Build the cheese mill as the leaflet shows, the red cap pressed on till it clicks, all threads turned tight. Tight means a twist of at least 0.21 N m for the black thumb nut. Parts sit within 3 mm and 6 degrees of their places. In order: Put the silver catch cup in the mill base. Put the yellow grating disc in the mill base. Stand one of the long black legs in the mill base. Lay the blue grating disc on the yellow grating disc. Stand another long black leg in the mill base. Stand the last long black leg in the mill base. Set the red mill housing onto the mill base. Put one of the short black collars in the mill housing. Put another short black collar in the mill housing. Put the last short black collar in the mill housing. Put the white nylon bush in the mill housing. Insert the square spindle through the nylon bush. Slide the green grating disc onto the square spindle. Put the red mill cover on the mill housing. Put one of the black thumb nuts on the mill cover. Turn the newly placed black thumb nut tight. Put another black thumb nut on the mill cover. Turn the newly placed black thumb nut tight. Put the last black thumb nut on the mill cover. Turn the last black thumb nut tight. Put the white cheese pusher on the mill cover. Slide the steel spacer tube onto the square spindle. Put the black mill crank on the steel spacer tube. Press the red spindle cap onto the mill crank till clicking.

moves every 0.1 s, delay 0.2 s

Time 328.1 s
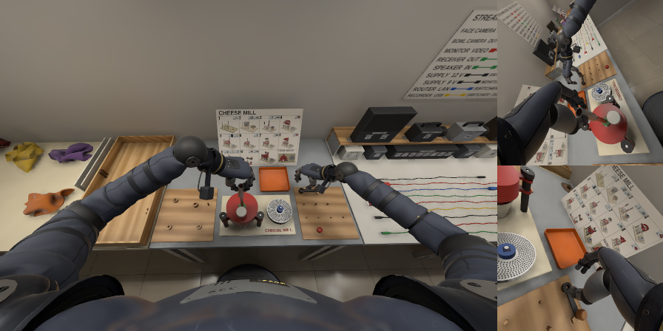C554 R564670349499600500439500579036t515521624i523572626m506572625r490540566l479539560e617600264 L495621317500600500403500474012t515467624i524441625m505439625r490457556l478458551e402600284 E500554

hold
hold
hold
hold
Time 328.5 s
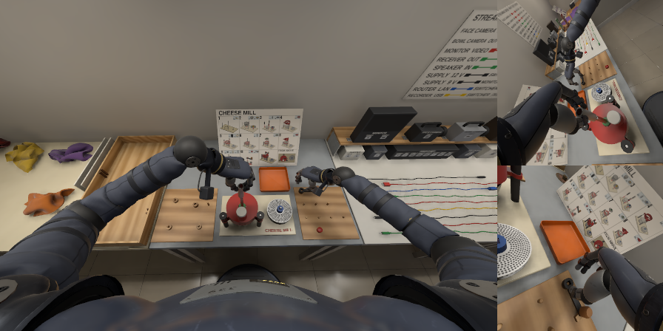C554 R565673349499600500440499580036t515521624i523572626m506572625r490540566l479539560e616601264 L495621317500600500403500474012t515467624i524441625m505439625r490457556l478458551e402600284 E500554

L500502499501499499500
L499505498502499498500
L499507498502500499500
L499508499t500482494m500510495
L500509500
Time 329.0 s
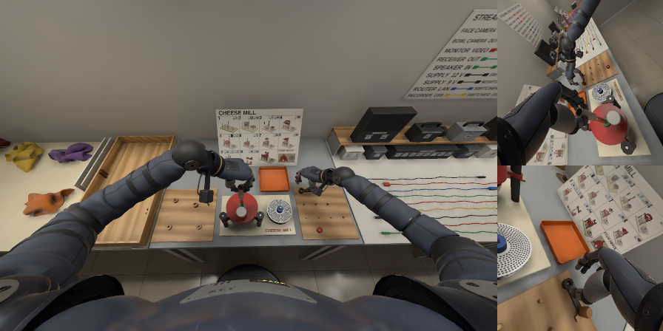C554 R565673349499600500440499580036t515521624i523572626m506572625r490540566l479539560e616601264 L495623317502600502404502473012t515467624i524441625m505439625r490457556l478458551e401601282 E500554

L500509500
L500505500
hold
hold
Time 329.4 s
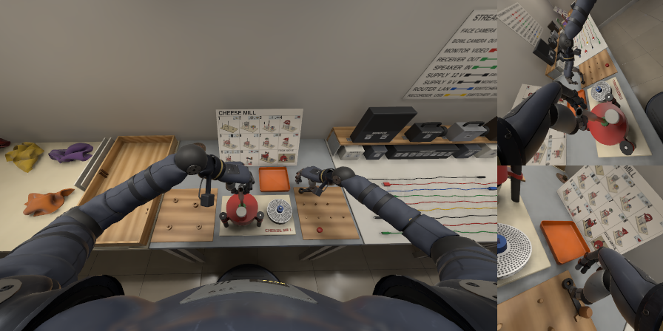C554 R565673349499600500440499580036t515521624i523572626m506572625r490540566l479539560e616601264 L495626317502600502404502474012t514467624i523441625m505439625r490457556l478458551e401602280 E500554

R502507498500501500500 L500509500
R503515497500502500500 L500520500
R501520497 L500527500
R500520499t500504500i500495500m500496500 L500528500
